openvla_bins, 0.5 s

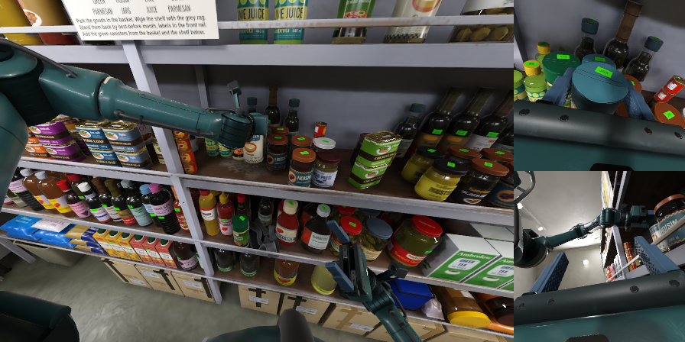R 171 165 386, -62 -75 -23, 34 -53 77, 100. L -12 -160 537, 17 -37 91, 98 9 -15, 69. Base. Head 10 35. Camera 1440, 0 -82 -57

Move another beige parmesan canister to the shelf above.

128 128 128 128 128 128 232 128 121 123 128 128 128 139 128 128 128 128 128
